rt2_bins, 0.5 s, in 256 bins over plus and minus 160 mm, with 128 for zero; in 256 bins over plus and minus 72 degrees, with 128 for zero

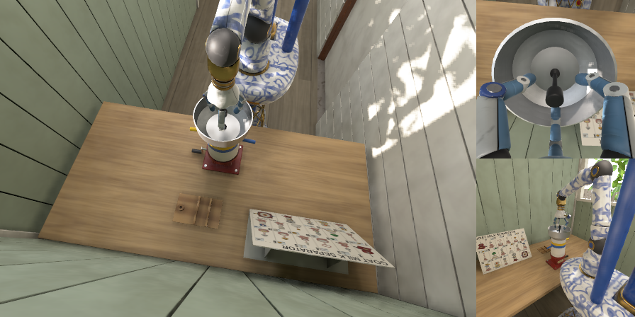R 442 -52 352, 0 0 -100, 43 90 0, 71, tips 0 -44 146, 38 22 146, -38 22 146. Base. Camera 833 23 942, -39 -1 -92, -16 98 6

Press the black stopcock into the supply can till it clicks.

0 127 131 164 128 128 128 128 128 128 128 128 128 128 128 128 128 128 128 128
